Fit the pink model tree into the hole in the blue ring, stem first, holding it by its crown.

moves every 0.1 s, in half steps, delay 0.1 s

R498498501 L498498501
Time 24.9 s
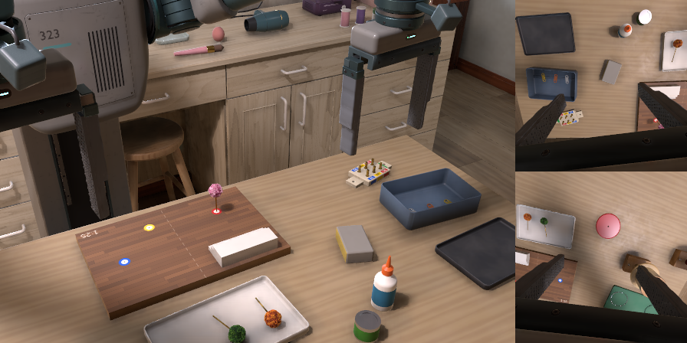C533 R443590358500600500418500442128e365537390 L545603432500600500418500442128e547547517

L489500505499498498500
R499498503 L470502509497494495491
L443506515492488491500
L414512521490482488491
L393516525488478484500
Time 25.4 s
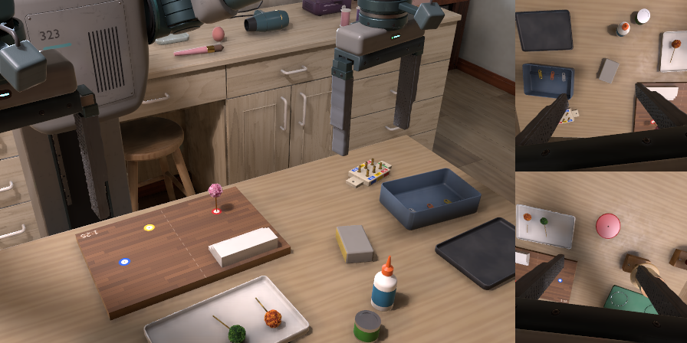C533 R443590358500600500418500442128e365537390 L537604434504600497422502438110e547546520

L381518528487476482489e488470507
L374518529487474482500e481464496
L371520532485474484488e472460482
L371520532485472484500e465456467
L371522532485472484489e456454452
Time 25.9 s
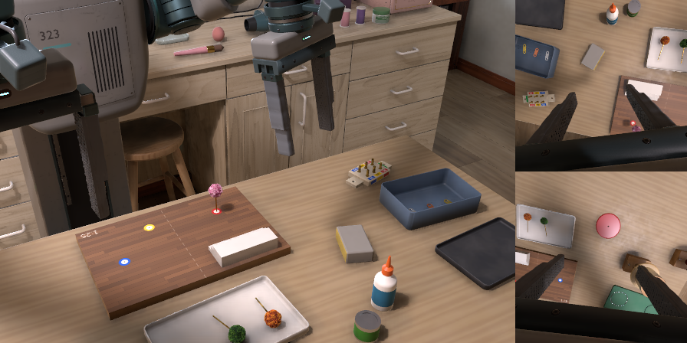C533 R443590358500600500418500442128e365537390 L512608439519597489435504424087e543538519

L371526532487472482500e443452436
L374530532487474482491e430452423
L378538532487474482500
L382548530485474484493
L397564527485474484500
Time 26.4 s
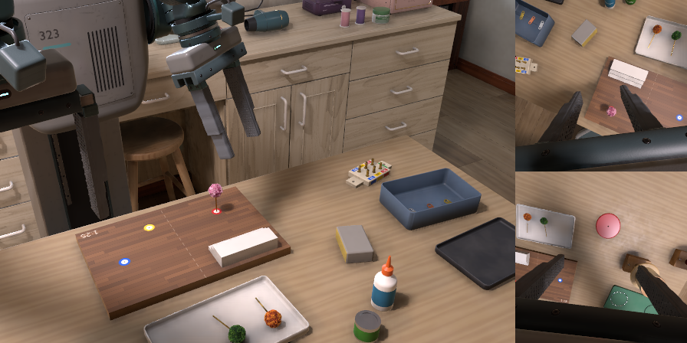C533 R443590358500600500418500442128e365537390 L487615445535592484451503413060e528528503

L417580522485474484500
L447580514489478486500
L476570508491482489500
L495548503494488494500
L500526504496494498497
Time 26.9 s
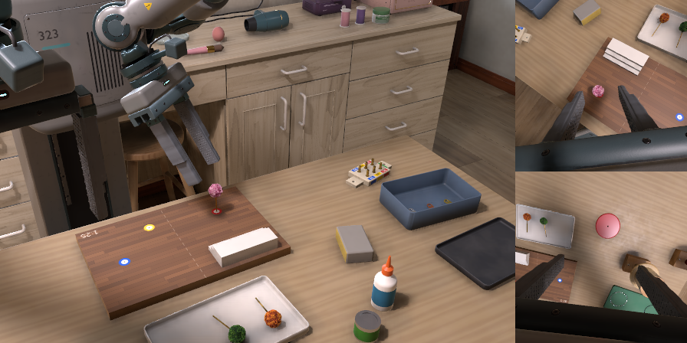C533 R443590357500600500418500442128e365537390 L476630447547587483465501406060e513529485

L500510504497498499497
hold
hold
hold
L501498502
hold
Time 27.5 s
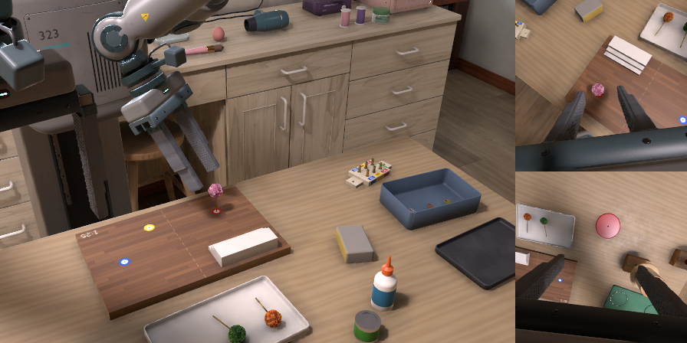C533 R443590357500600500418500442128e365537390 L476632447547587483466500406057e513530484

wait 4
L500496504
hold
hold
hold
L502502503500500500493
R499498503 L504514507
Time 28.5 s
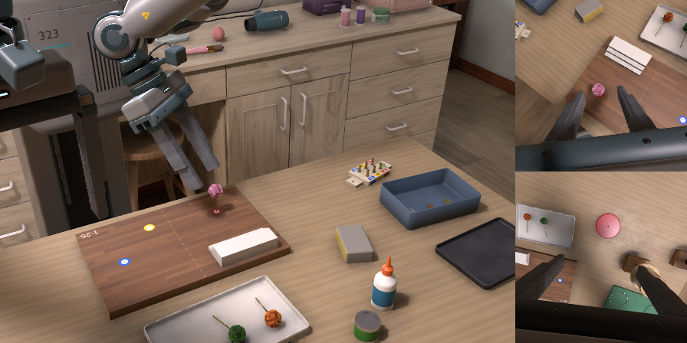C533 R443590358500600500418500442128e365537390 L476631448547587483466500406056e513530484

L511528510500500500487
L522544505
L532552499500500500492
L535550495e525536494
L529540494
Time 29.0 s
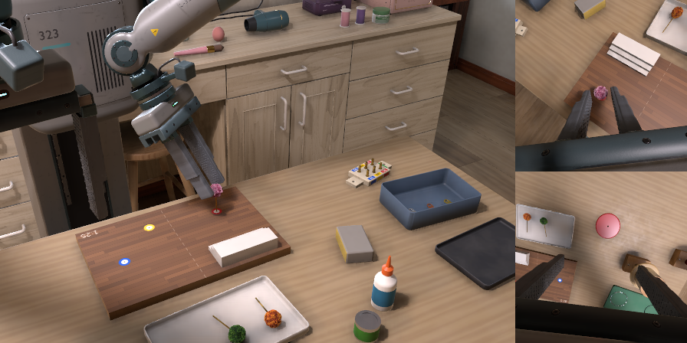C533 R443590357500600500418500442128e365537390 L481640448547587483466500406035e517536482

L518524495
hold
hold
L501500502500500500484
hold
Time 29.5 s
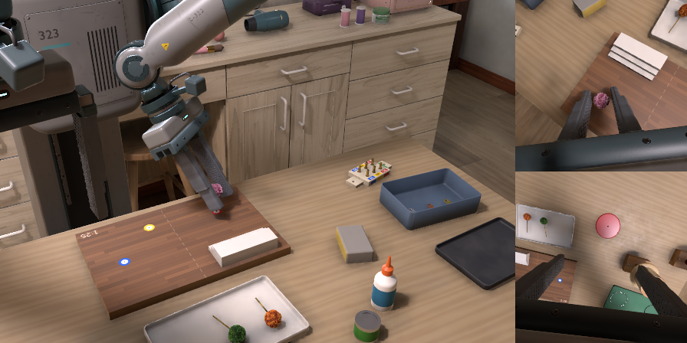C533 R443590358500600500418500442128e365537390 L483643447547587483466500406024e518538482

hold
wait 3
L499498503499500498500
L499496503496500498500
L499494503
L499490503
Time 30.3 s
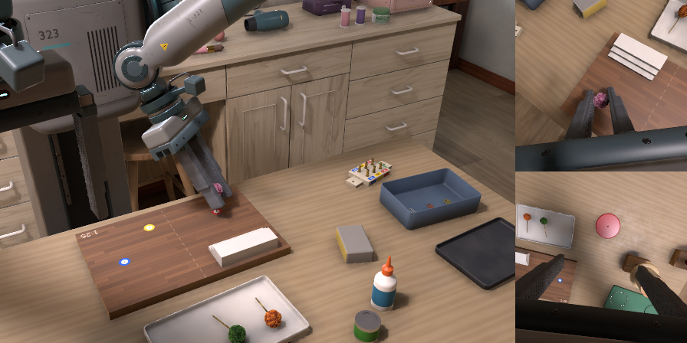C533 R443590357500600500418500442128e365537390 L483643447548586482466499406024e517538482

L499486503499500498500
L499484503
L499482503
L499482503
L499482503
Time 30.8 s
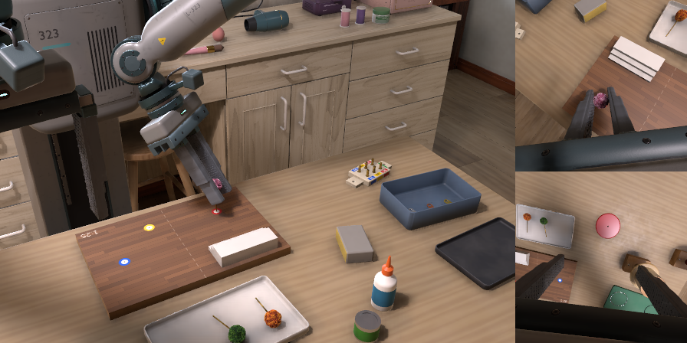C533 R443590357500600500418500442128e365537390 L483640447548586482466499406024e517536483

L500486504
L502490503
hold
hold
hold
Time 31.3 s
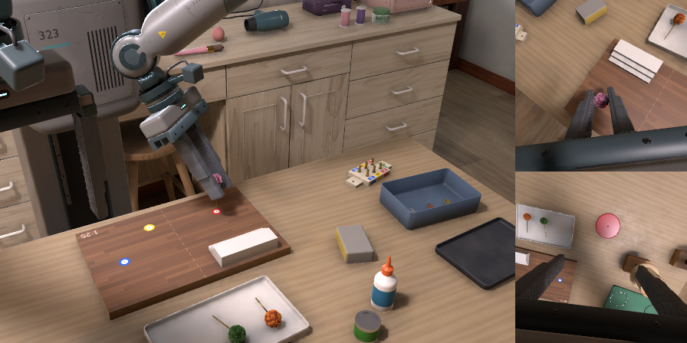C533 R443590357500600500418500442128e365537390 L483638447548586482466499406024e517535484

L491486494
L479474482
L457466461
L437468441
L421478422
L410488413e415508436
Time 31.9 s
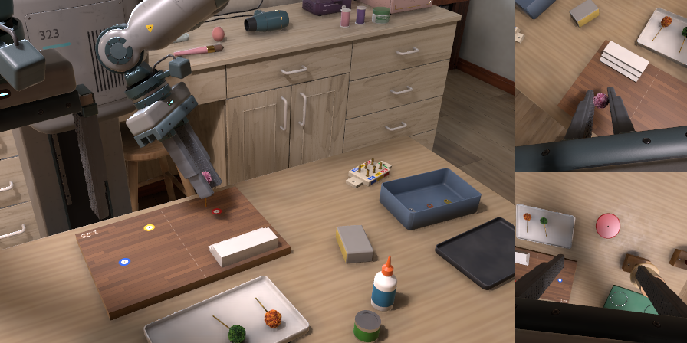C533 R443590358500600500418500442128e365537390 L476633440549586482466500406024e509533479

L405494409e411516433
L402498408e410522436
L406502410e412528439
L414508419e418532445
L435518437e436534455
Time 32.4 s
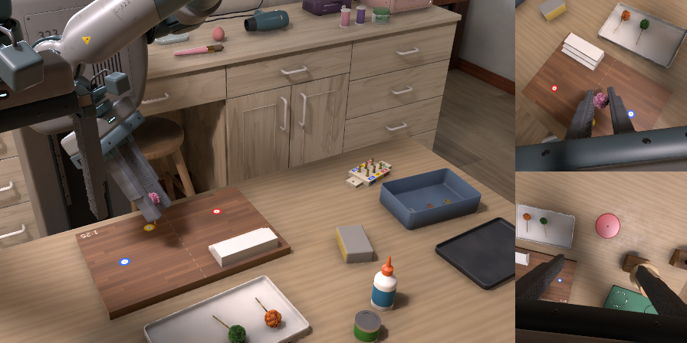C533 R443590357500600500418500442128e365537390 L457633421549586483467500406024e489537465

L455526458498502501500e458532467
L476526477e477526479
L490520492
L499510498
L499506503
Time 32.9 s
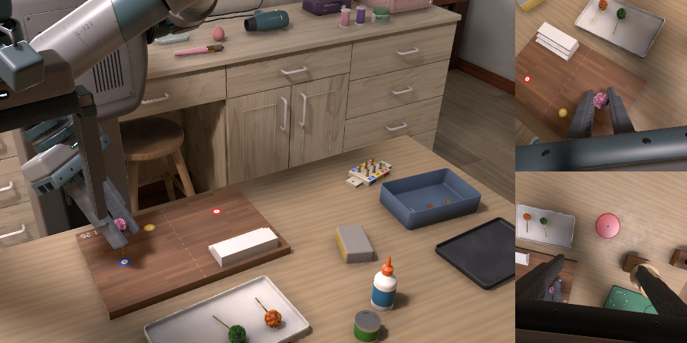C533 R443590357500600500418500442128e365537390 L449637414548586482466500406024e483541461

L499504503
hold
hold
hold
hold
L502500503
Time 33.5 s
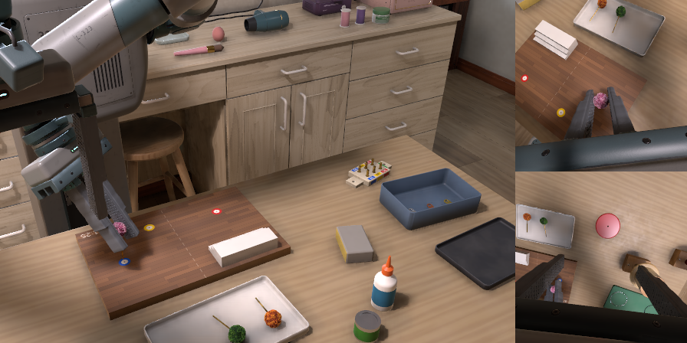C533 R443590357500600500418500442128e365537390 L449638413548586482466499406024e483541461

L502502503
L502504503
L502506503
hold
L499504503
L499504503
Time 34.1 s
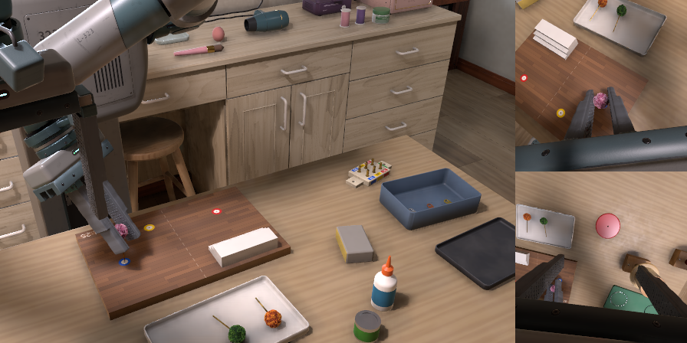C533 R443590357500600500418500442128e365537390 L449639414548586482466500406024e483542460

L499504503
L499504503
L499504503
L501506502
L501508502
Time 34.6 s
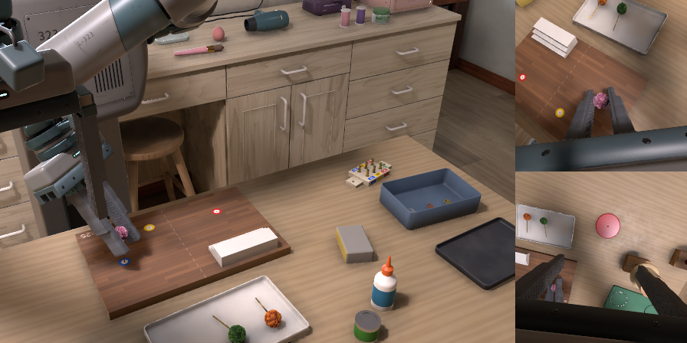C533 R443590357500600500418500442128e365537390 L449641414548586482466500406024e483543460

L501508502
L499508503
L499506503
L499504503
hold
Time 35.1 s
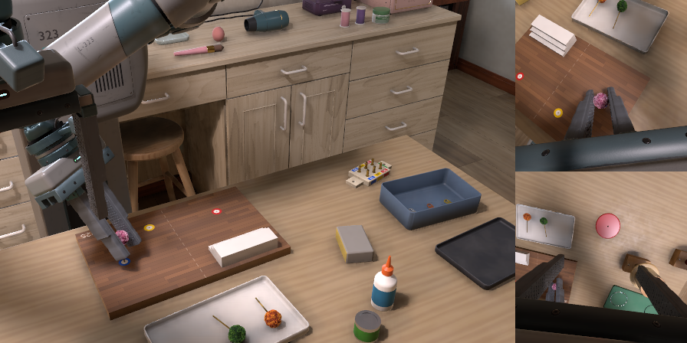C533 R443590357500600500418500442128e365537390 L449643414548586482466500406024e483544459

L501502502
hold
hold
L501502502500500500522
hold
hold
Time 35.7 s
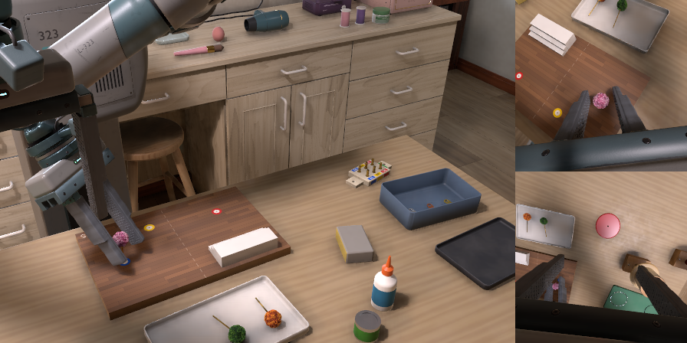C533 R443590357500600500418500442128e365537390 L449643413548586482466500406046e483545459

L500498504
L499490506498500501511
L496478505
L494458506500500500511
L492438505
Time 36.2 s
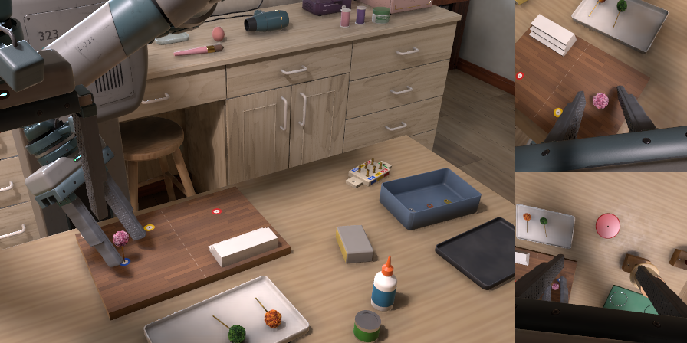C533 R443590357500600500418500442128e365537390 L449641414548586482466499406068e483543460

L490422506500500500511
L490418506e498456523
L490424506500500500512e495458522
L493440507
L494458506
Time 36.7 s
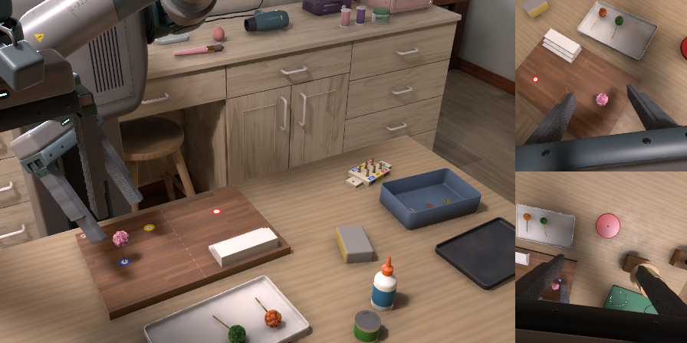C533 R443590358500600500418500442128e365537390 L447626415548586482466499406091e483534464

hold
hold
hold
hold
hold
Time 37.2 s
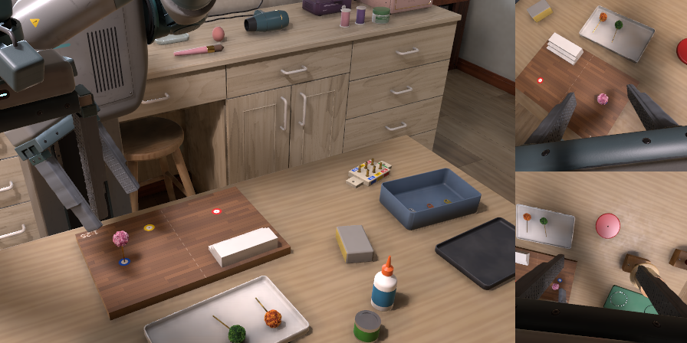C533 R443590357500600500418500442128e365537390 L446623415548586482466500406091e482533465

hold
hold
hold
hold
hold
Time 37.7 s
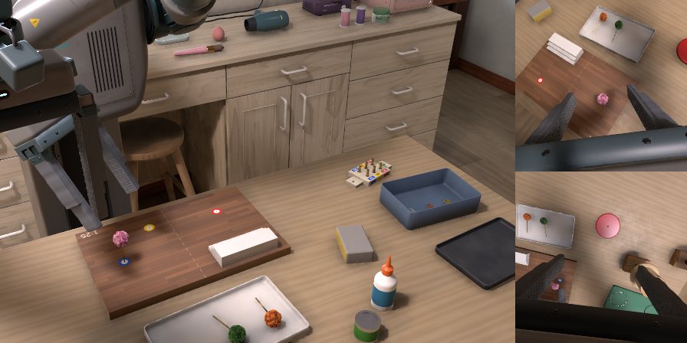C533 R443590357500600500418500442128e365537390 L446623415548586482466500406091e482533465

done
